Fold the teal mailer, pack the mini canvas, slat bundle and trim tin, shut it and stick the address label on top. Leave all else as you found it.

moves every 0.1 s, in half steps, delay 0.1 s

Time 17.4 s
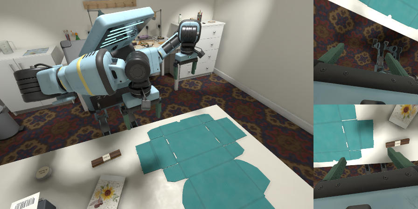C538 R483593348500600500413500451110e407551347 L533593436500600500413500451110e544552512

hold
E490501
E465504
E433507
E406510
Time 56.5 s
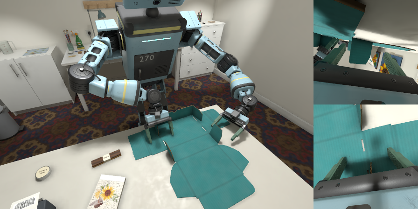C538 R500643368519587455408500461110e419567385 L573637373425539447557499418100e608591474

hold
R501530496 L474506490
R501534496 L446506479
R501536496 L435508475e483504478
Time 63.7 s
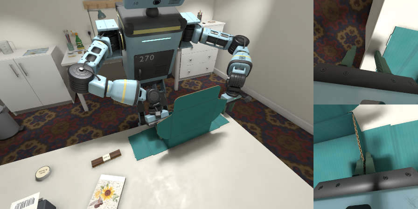C538 R500642368520587455409500458003e418567385 L599645421502600501409502458049e624568489

L477508489
L477506489
L480504490
L488496493499500502500
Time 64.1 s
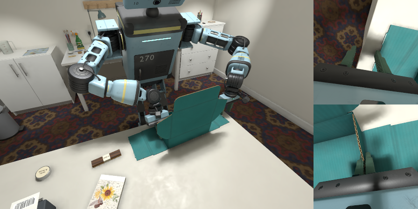C538 R500642368521587455409500458003e418567385 L596645419502600501409502458049e623568487

L491488494498500506500
L490478494496500511500
L488472491492500516500
L483470489489500523500e509486525
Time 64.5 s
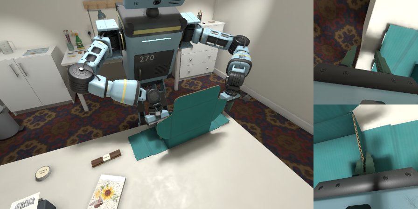C538 R500642368521587455409500458003e418567385 L596642419498600499409497458049e624567488

L479472488486500531500e510488530
L472476485484498535500
L464484482483498538500
L455494478482496540500
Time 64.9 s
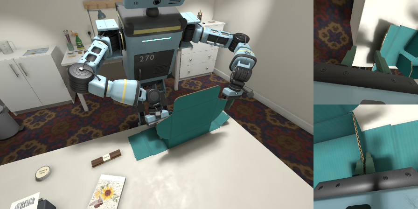C538 R500642368521587455409500458003e418566385 L592636418476596489413474458049e626565494

L447506475485496537500
L439510470488496530500
L430512466493498517500
L428516465504502491500
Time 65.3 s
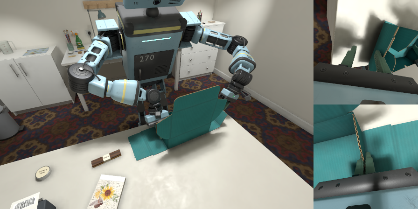C538 R500642368520587455409499458003e418566385 L581637413454586479423450460049e625570496

L437520469514504469500
L465514480512502475500
L490506492504500489500
hold
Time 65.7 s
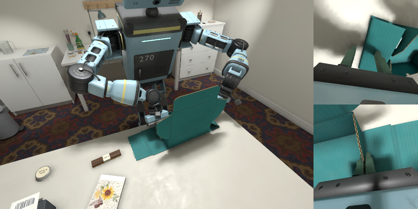C538 R500642368521587455409500458003e418566385 L570640408467593485416464459050e621571483

hold
hold
L506466500503502493540e505474493
Re502506501 L514432503507502483500
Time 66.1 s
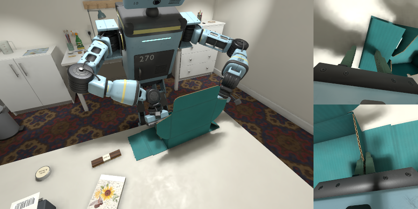C538 R500642368521587455409500458003e418566385 L571639408468594486416465459050e621571483

L517418507510502480500
L517424507510502480500
R496520499498500499500 L511454504507502488500
L504486500
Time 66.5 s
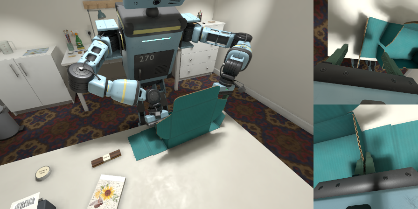C538 R500642368521587455409500458003e418566385 L574622409482598491411480459090e622561480

hold
L499504497
L495522496501500498500
L491542494501500496500
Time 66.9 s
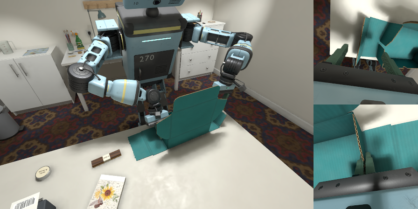C538 R500642368521587455409500458003e418566385 L574623409482598492411481459090e622560480

L490550492502500494500
L492546493
L495528496501500498500
L499510497
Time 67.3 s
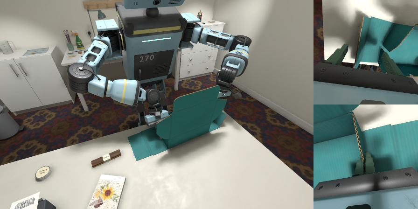C538 R500642368521587455409500458003e418566385 L572632408485599493410484459090e620565477

hold
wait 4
L500500500
hold
hold
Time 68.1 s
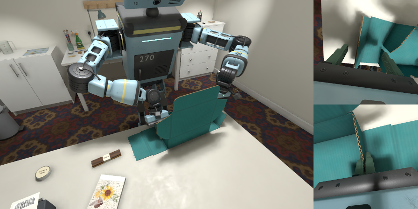C538 R500642368521587455409500458003e418566385 L572633408486599493410484459090e619565476

hold
L501502498500500500460
L501502498500500500460
L501502498500500500460
L501500498502500501460
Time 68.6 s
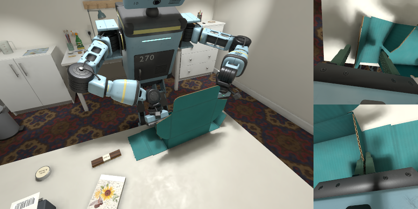C538 R500642368521587455409500458003e418566385 L572632409486599493410484459070e620565476

L501500498502500501460
L499502497500500500460
L499502497
hold
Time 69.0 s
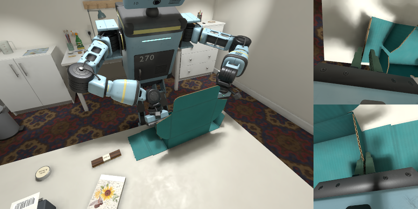C538 R500642368521587455409500458003e418566385 L572632408486599493410484459013e619565476

hold
hold
L493492495500500500500
L486476492501500496500
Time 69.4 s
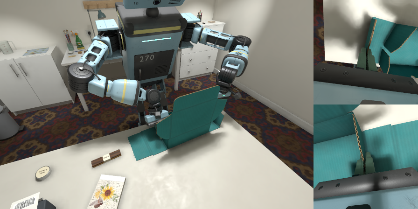C538 R500642368521587455409500458003e418566385 L573632409486599494410485458002e619565476

L481464488503500493500
L475462486505500493500
L469462486505500493500
L462462483505500493500
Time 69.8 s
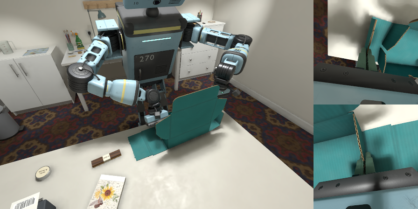C538 R500642368522587455409501457003e417566385 L571626408495600498410494458003e617562471

R498522499 L463470484501500496500
L473482487499500502500
hold
hold
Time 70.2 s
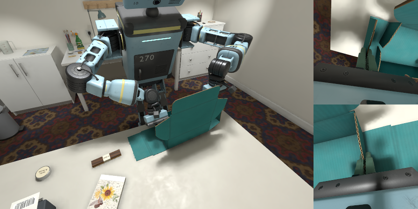C538 R500642368524586454410503457003e416566385 L567621406504600502410504457004e613558464

hold
R498524499
hold
L496504494499500504540
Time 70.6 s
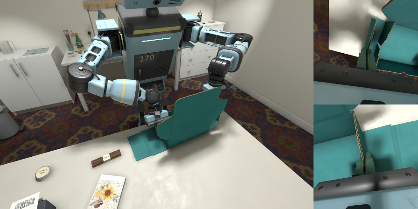C538 R500642368521586454409500458003e418566385 L566620406502600501410502457003e613558464

L496504494499500504540
L495502496499500504540
L501500498499500502531
hold
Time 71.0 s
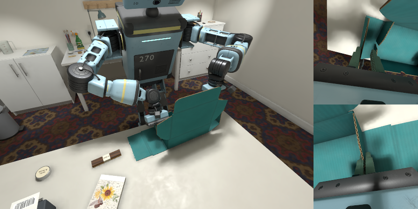C538 R500642368521587454409500458003e418566385 L565620405500600500409500457034e613559464

hold
hold
L523492507494500515500
L560478521484500535500e561498603
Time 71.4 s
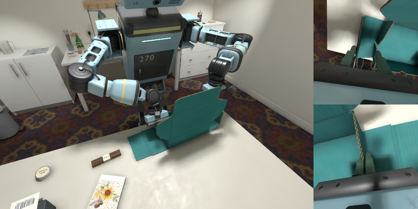C538 R500642368521587455409500458003e418566385 L565620405500600500409500458050e613559464

L591486536478498545500e569504643
L601512544478498545500
L577548534481498542500
L535584514482496540500
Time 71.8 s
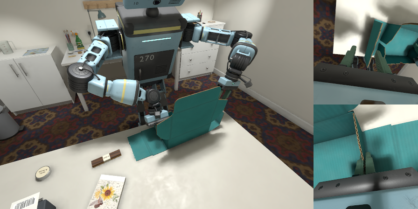C538 R500642368521587455409500458003e418566385 L582619413470595486415467459050e626560491

L488590491485496537500
L451570472488496532500
L428542459490496526500
L422524459493496523500e482532463
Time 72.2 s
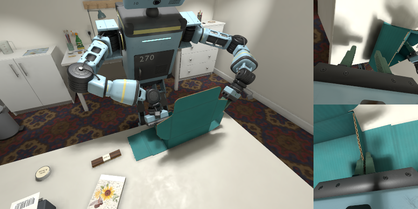C538 R500642368521587455409500458003e418566385 L581635412445580475429440462050e625571498

L431502462493496523500
L445484470493498523500
L452474479493498517500
L454470486497498507500
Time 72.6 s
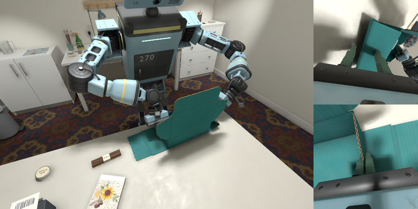C538 R500642368521587455409500458003e418566385 L566636405433567469442426464050e622577492

L445472483501500498500
L435478474505504487500
L441490470511506472500
L454494474516506459500
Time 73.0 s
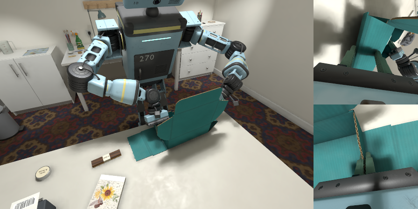C538 R500642368521586454410500457003e418566385 L555630401434569470441428464051e621575486

L469504481520506450500e468450406
L483514489522506444500e459450407
L498522493514502443500
L506526491498496444500
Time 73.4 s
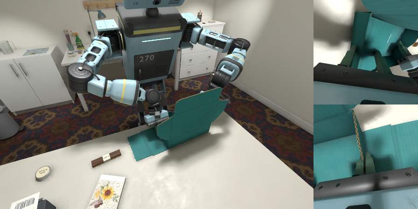C538 R500642368521587455409500457003e418566385 L549631398463591484418459460051e614566467

L511528489482494446500
L517524489470494450500
L523522492464494454500
L528518494462496455500
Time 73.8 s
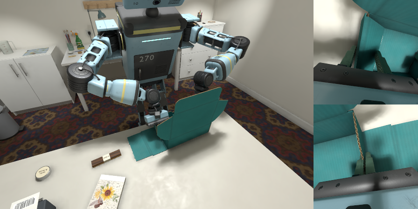C538 R500642368521587455409500458003e418566385 L551636396502596472409490459051e607562457

L523514496470498467500
L514508497487500484500
L507504498498500495500
hold
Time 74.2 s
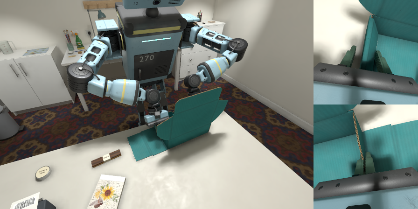C538 R500642368521587455409500458003e418566385 L555638395524585453409503458051e605564455

L503502499500500500460
L505508498503498499460
L507516498503498497460
L513522501501498496468
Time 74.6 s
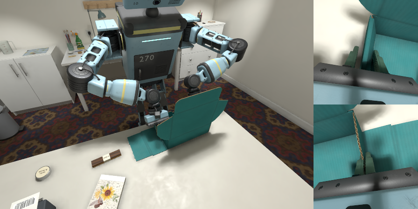C538 R500642368521587455409500458003e418566385 L554638395524585453409503458032e604564454

L516528504
L516534504
L516540504
L514542503
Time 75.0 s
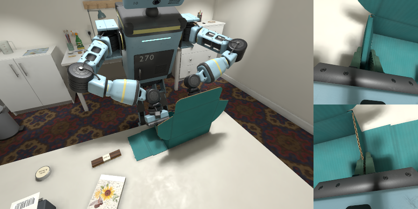C538 R500642368521587455409500458003e418566385 L554638395523584451409500458022e605565455

L514542503509498493500
hold
hold
hold
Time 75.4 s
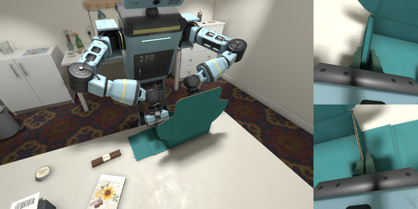C538 R500642368521587455409500458003e418566385 L554638395524584450409501458021e605565455

L514520503
L514504503
L514500503
hold
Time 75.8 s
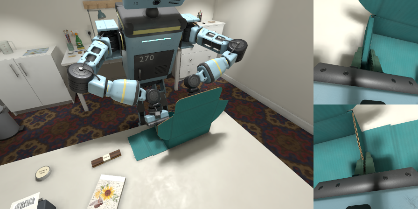C538 R500642368521587455409500458003e418566385 L555638395524584452410501457017e605565455

hold
hold
L503502499503502497505
hold
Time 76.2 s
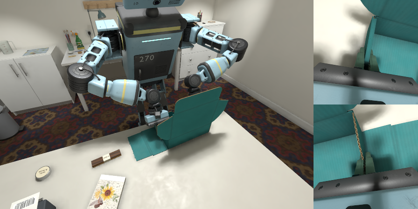C538 R500642368521587455409500458003e418566385 L556638396525585453410503457009e605564455

hold
hold
L501506498
L501516498
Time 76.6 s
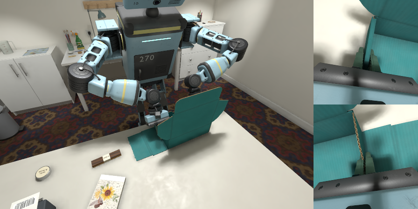C538 R500642368521587455409500458003e418566385 L556638396525585454409504458014e605564455

L500526500
L500522500
hold
hold
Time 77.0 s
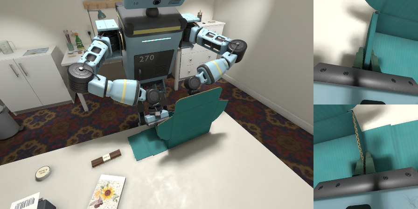C538 R500642368521587455409500458003e418566385 L556641396525585454409504458014e604566455

L501512498500498500486
L501516498
L501516498
hold
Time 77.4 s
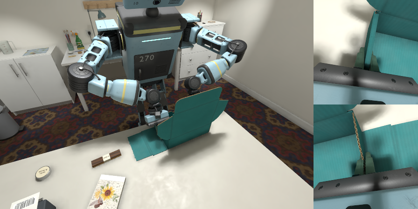C538 R500642368521587455409500458003e418566385 L556641396525585454410503457009e604566455

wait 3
L503520499
L503526499
L503532499
L503540499
L503542499
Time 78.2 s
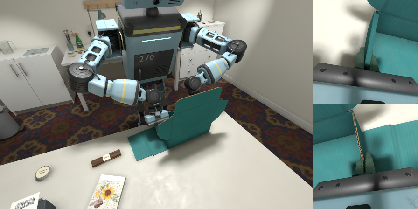C538 R500642368521587455409500458003e418566385 L556641396524585454410503457009e604566455

L503540499502502494509
L503540499
hold
hold
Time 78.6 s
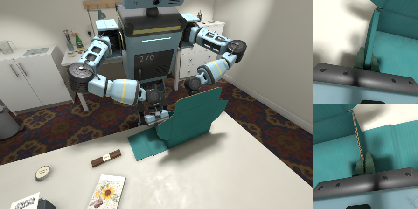C538 R500642368521587455409500458003e418566385 L555642396524586456409503458010e604566455

hold
hold
L504532495496500494510
L504532495496500494505
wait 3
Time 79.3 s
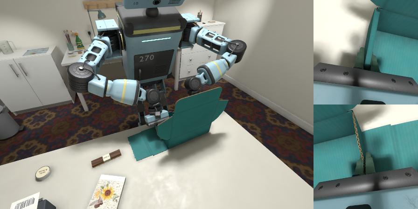C538 R500642368521587455409500458003e418566385 L555642396524587456409504458015e604566455

L504532495
L504536495
L504542495
L504544495
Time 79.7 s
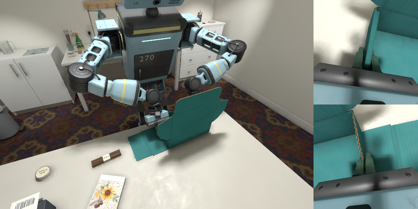C538 R500642368521587455409500458003e418566385 L555643396524587456409504458015e604566455

hold
hold
L506542496492498493500
hold
hold
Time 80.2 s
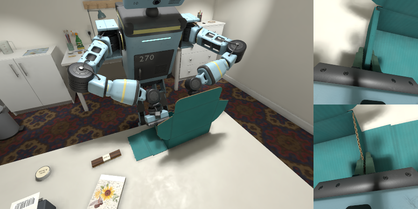C538 R500642368521587455409500458003e418566385 L555643396523587457409503459015e604566455

R502504494500500500540 L502504494500500500500
R502504494500500500540
R500502496498500499540
L500504500
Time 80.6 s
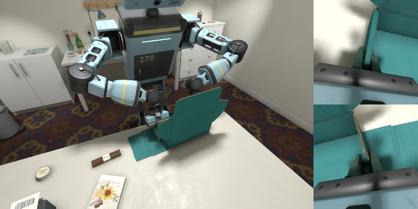C538 R500642367520587455409500458032e418566384 L555643395521588459409503459015e605566455

hold
hold
hold
hold
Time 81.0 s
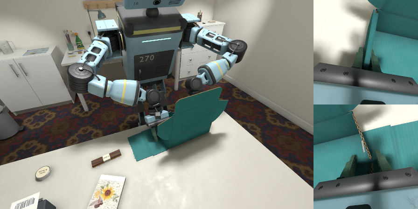C538 R500642367521587455409500458050e418566385 L555642395523587457409503458015e604566455

L501518503493500497492
R499498502 L500526504486498497500
R497472507 L502530507
R495440513 L501532509
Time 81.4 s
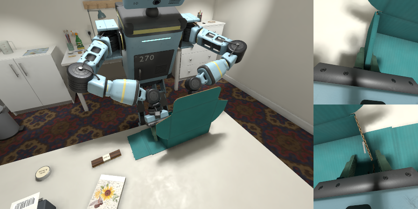C538 R500641368521587455409500458050e418565385 L555642395523585453409501458010e605566455

R490416515 L501530509495500496500
R482410514504500501500 L501530509495500496497
R451436494514500503500 L501530509495500496497
R422470469526500506500 L501530509495500496497
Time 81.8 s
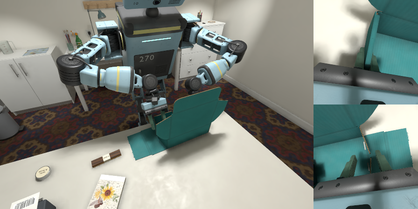C538 R496623371521588457409500458050e413557384 L555642395523586453409501458009e605567456

R404498454531498508500 L501530509495500496497
R398510447531498508500
R397520451531500510500e439494525
R397530462530500512500e455498521
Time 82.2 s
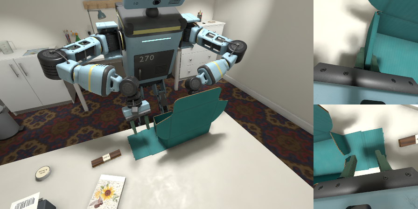C538 R474623361516596478410505458050e395552389 L555642395523586454409501458009e605567456

R396546481526500517500e465508518
R400560497522498520500e475516514
R425568505517498517500e489520506
R457562505508500514500
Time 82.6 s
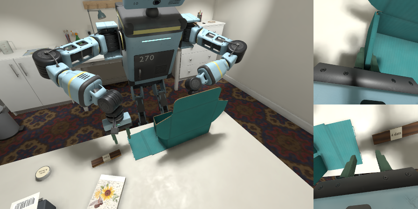C538 R452634358504600497409502458050e387553394 L555642395523586454409501458009e605567456

R481548503503500510500
R497536501
R503528499
R503522499
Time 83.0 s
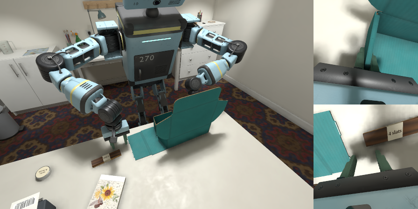C538 R449644359498600500409498457050e388557393 L555642395523586453409501458009e605567455

R500512500
R500512500
hold
hold
R502510505499502502500
